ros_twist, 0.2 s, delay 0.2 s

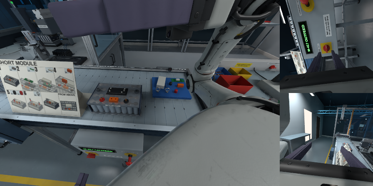R 319 -93 1312, 45 89 -8, 89 -46 -5, 128. L 350 181 635, 76 -65 0, 0 -1 -100, 44. Base. Head -36 45. Camera 136 -48 1329, 57 -42 -71, -59 -81 0

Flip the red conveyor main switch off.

right_twist: {linear: {x: 0.000, y: 0.000, z: 0.000}, angular: {x: 0.00, y: 0.00, z: 0.00}}
right_gripper: {position: 0.128}
left_twist: {linear: {x: 0.112, y: -0.094, z: 0.001}, angular: {x: 0.05, y: 0.00, z: 0.00}}
left_gripper: {position: 0.044}
cmd_vel: {linear: {x: 0.000, y: 0.000}, angular: {z: 0.00}}
head: {pan: 0.00, tilt: 0.00}
